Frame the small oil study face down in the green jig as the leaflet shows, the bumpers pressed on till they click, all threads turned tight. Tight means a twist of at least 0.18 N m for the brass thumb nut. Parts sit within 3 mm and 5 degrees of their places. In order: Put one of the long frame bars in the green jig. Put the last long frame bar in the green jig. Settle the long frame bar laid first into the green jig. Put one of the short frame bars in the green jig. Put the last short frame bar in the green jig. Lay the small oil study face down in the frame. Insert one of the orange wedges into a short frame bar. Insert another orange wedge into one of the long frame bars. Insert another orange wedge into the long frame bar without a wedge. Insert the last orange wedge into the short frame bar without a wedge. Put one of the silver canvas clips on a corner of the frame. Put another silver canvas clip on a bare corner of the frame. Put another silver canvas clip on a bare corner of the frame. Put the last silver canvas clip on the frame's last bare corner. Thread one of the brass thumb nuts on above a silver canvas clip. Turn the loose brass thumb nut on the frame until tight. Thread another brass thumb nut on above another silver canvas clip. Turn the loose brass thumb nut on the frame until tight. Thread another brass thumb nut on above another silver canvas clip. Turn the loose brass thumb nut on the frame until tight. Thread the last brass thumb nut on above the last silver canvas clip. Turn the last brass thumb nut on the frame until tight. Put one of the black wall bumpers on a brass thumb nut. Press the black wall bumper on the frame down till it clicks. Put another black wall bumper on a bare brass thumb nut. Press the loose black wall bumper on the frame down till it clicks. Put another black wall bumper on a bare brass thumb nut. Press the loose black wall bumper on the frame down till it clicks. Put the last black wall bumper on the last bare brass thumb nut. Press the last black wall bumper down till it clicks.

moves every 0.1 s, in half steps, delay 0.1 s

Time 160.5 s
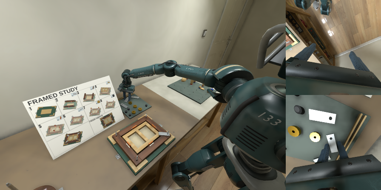C535 R480654452500600499404500528028e550577436 L533596251500600499503499400110e591528204

hold
hold
hold
hold
R500486497
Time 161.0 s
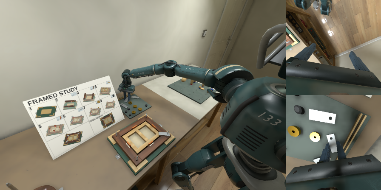C535 R480654452500600499404500528021e550577436 L533596251500600499503499400110e591528204

R502472490
R505452475502498499500e515460519
R509438454e519450523
R514430429502496499500e528448524
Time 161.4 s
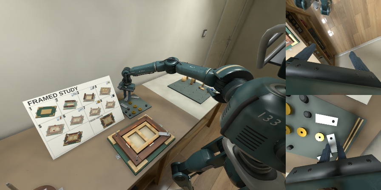C535 R480647448500600500404500527021e551573438 L533596251500600499503499400110e591528204

R517434411499496498500e524458519
R520448395500494497500e512466508
R521464387500494497500e502472499
R523482377500494497500
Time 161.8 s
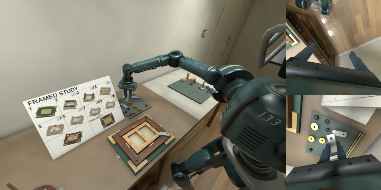C535 R484634429501600501403501523021e556563442 L533596251500600499503499400110e591528204

R523494374500494497500
R525500373500494497500
R524500372502492499500
R523500377502492499500e465486461
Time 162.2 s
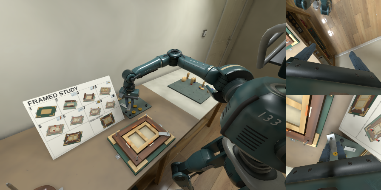C535 R490633400502600502402502518021e551560437 L533596251500600499503499400110e591528204

R523500374500494497500
R525500373500494497500
R523500374499494498500
R523502374499492498500
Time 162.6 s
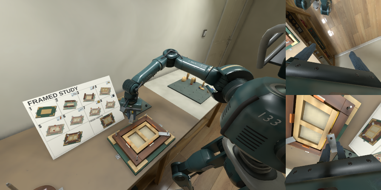C535 R494633377504600503401503514021e544558429 L533596251500600499503499400110e591528204

R523500377502494499500e456494422
R523500383502494499500e461490418
R521500390502494499500
R517504411499496498500
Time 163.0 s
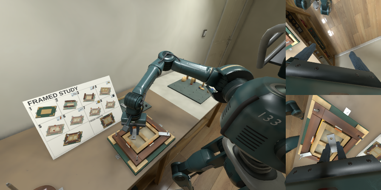C535 R500633349505600505400504509021e533557409 L533596251500600499503499400110e591528204

R514506426499496498500
R511510447
R507510461500498500500
R502510477
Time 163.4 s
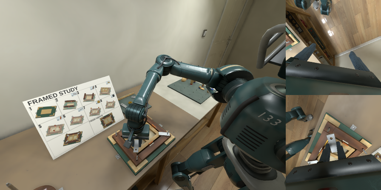C535 R503635337506600505400505507021e530559399 L533596251500600499503499400110e591528204

R501510489
R502510496
R502508499500498500500
hold
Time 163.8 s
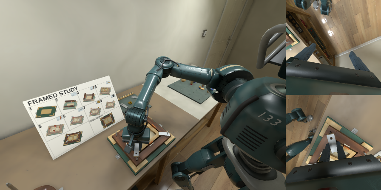C535 R503636335505600505400505507021e530560398 L533596251500600499503499400110e591528204

hold
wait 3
R502500499
R503500495500502500500
R506500492
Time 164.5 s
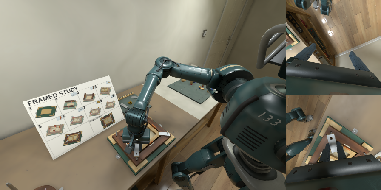C535 R503637335505600505400505507021e530560398 L533596251500600499503499400110e591528204

R505500493
R503502497
R500506500
R500508500
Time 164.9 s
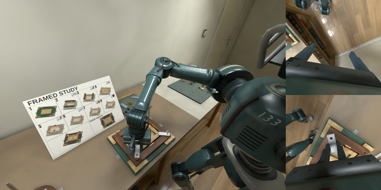C535 R504637334505600505400505507021e530560397 L533596251500600499503499400110e591528204

R500508500
R500510500
R500512500
R500514500
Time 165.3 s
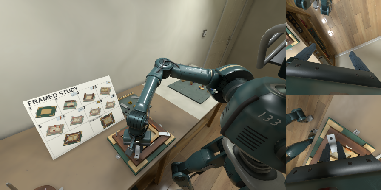C535 R504639334506600505400505507021e530562397 L534596251500600499503499400110e591528204

R499512498
R499512498
R500512500
R502512499
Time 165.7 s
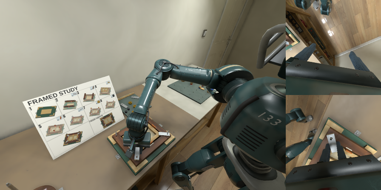C535 R504642334506600505400505507021e530563396 L533596251500600499503499400110e591528204

R500512500
R500512500
R500512500
R500512500
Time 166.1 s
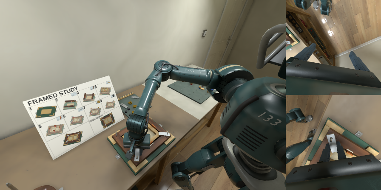C535 R504645334506600505400505507021e529564396 L533596251500600499503499400110e591528204

R500510500497500503500
R500510500492500506500
R502508499494500508500
R502506499495500507500
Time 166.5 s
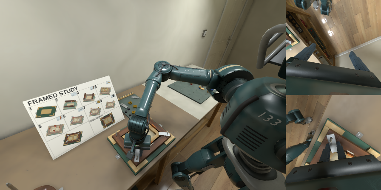C535 R504647334502600501400502507021e530565398 L533596251500600499503499400110e591528204

hold
R500502500
hold
hold
R500502500500500500513
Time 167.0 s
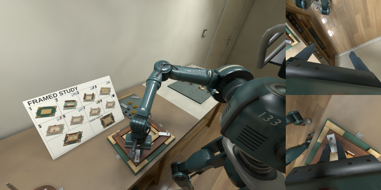C535 R504647334500600500400500507021e530565399 L534596251500600499503499400110e591528204

hold
R500500500
hold
hold
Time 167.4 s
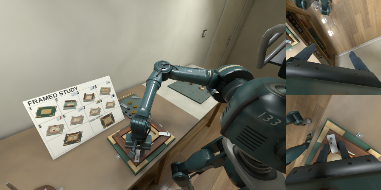C535 R504647334500600500400500507034e530565399 L533596251500600499503499400110e591528204

hold
R500490503
R500478510500504500500
R498472533500512500500
R496474558500522500503
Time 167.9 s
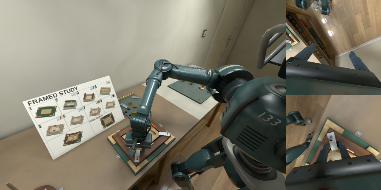C535 R504643337500600500401500510034e531563402 L533596251500600499503499400110e591528204

R494484588500532500500
R496494612500540500500e536482587
R495498626500546500500
R496500628500548500500
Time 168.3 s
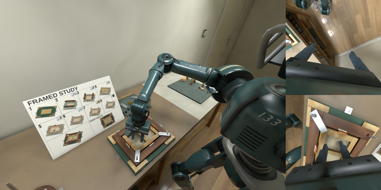C535 R503641355500600500405500533037e535561414 L533596251500600499503499400110e591528204

R495502629500548500500
R495502629500548500503
R495502629502548499500
R496502630502548499500e561498561
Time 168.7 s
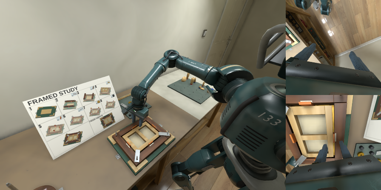C535 R501642385500600499425500566040e550561436 L533596251500600499503499400110e591528204

R493502630500550500500
R493500627501548502500
R495500629503548500500
R495502629502548499500
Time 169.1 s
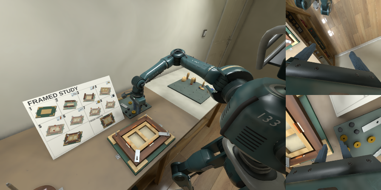C535 R500642412500600500453500588040e562562447 L533596251500600499503499400110e591528204

R495502629502548499500
R495502626500546500500e531502519
R494500622501544502500
R495500610503540500500
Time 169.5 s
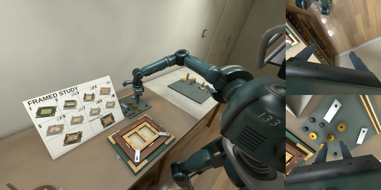C535 R499642439500600499486501599040e569563451 L533596251500600499503499400110e591528204

R497506593503534500500
R497508575501528502500
R496510555500522500500
R498510538500514500500
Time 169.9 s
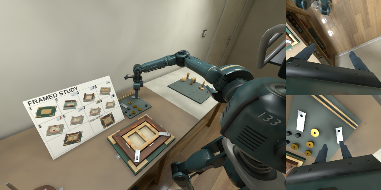C535 R498643454500600500506500600040e570565452 L533596251500600499503499400110e591528204

R499512524503508500500
R500510513501504502500
R499508506500502500500
R498508501
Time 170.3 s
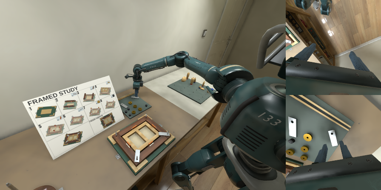C535 R498645459499600500511500599040e569566451 L533596251500600499503499400110e591528204

hold
hold
hold
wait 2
R498510501
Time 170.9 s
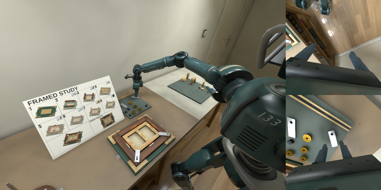C535 R498646459500600500511500599040e568567451 L533596251500600499503499400110e591528204

R498518501
R497528503
R497530503
R498526501
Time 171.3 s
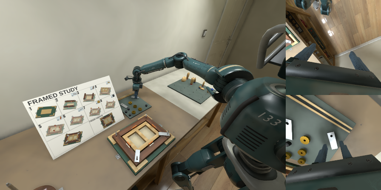C535 R497650459500600500512500599040e567568450 L533596251500600499503499400110e591528204

R500518500
hold
hold
R500500500
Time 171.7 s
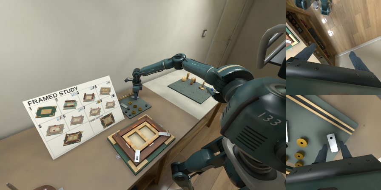C535 R497654459500600500512500599040e566570449 L533596251500600499503499400110e591528204

R500500500500500500470
hold
hold
hold
hold
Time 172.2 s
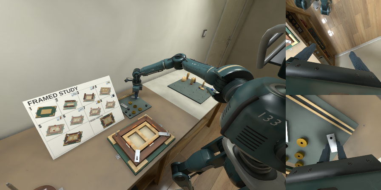C535 R497654459500600500512500599021e566570449 L533596251500600499503499400110e591528204

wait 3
R502488496500502500500
R504476489500508500500
R509466467498522501500
R515464443498536501500
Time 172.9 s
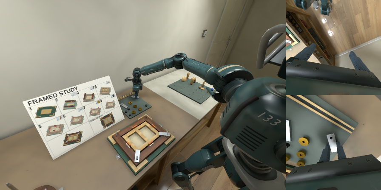C535 R497651458500600500514500599021e567568450 L533596251500600499503499400110e591528204

R523466411497554503500e530474514
R530470392497568503500
R533470380496578501500
R532472378496580501500
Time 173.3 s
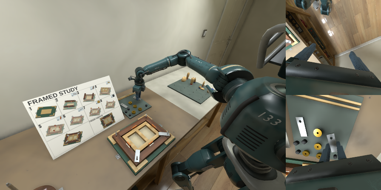C535 R502644442498600499548502588021e573564453 L533596251500600499503499400110e591528204

R532472375496580501500
R532472378494578499500
R531472384494576499500e481482490
R529476393494570499500e476478486
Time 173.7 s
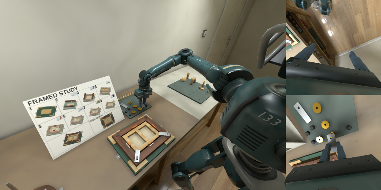C535 R509638416496600497587505548021e574562453 L533596251500600499503499400110e591528204

R524484410494558499500
R520492427494548499500
R514498447497536500500
R511502463497526500500
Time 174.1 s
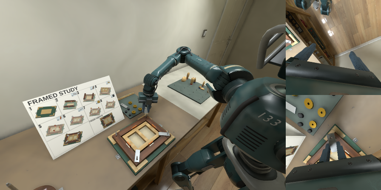C535 R514635397495600496600506508021e569559450 L533596251500600499503499400110e591528204

R507506476497516500500
R503508487497508500500
R502508496
R500508500
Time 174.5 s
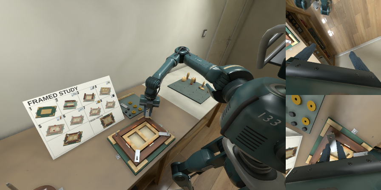C535 R516636391494600495600505494021e566559449 L533596251500600499503499400110e591528204

hold
hold
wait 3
R498500501
R495500504
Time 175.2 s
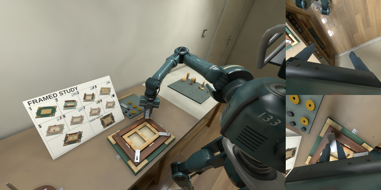C535 R516637391494600495600505494021e566559449 L533596251500600499503499400110e591528204

R494502505
hold
R499504498
R499506498
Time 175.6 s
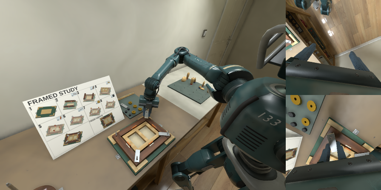C535 R515637392494600495600505494021e566559449 L533596251500600499503499400110e591528204

R500508500
R501510502
R503512500
R500514500
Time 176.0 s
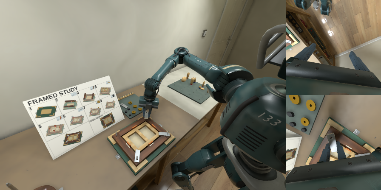C535 R515639392494600495600505494021e565560448 L534596251500600499503499400110e591528204

R500514500
R500512500
R501510502
R500512500
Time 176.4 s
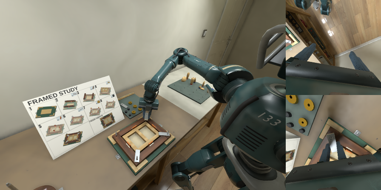C535 R515641392494600495600505494021e565561448 L533596251500600499503499400110e591528204

R500512500
R500512500
R500510500
R500510500
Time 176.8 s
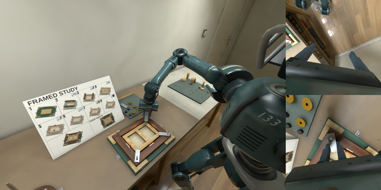C535 R515644392494600495600505494021e564562448 L533596251500600499503499400110e591528204

R500512500503502497500
R500510500506502495500e481494487
R500508500508500494500e480492485
R500506500506500492500e480494485
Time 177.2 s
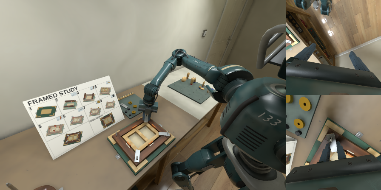C535 R515646392497600497600503493021e561561446 L533596251500600499503499400110e591528204

R500506500
hold
hold
hold
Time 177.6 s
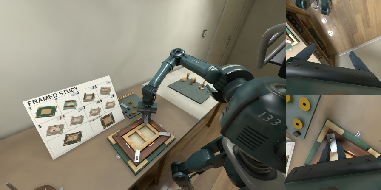C535 R515647392500600499600500493021e559561445 L533596251500600499503499400110e591528204

R500502500500500500513
hold
hold
hold
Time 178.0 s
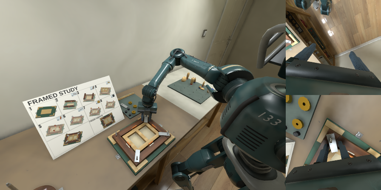C535 R515647392500600499600500493034e559561445 L533596251500600499503499400110e591528204

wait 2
R497486503500498500500
R492468506500494500500
R480448519500484500500
R465434536502474499504
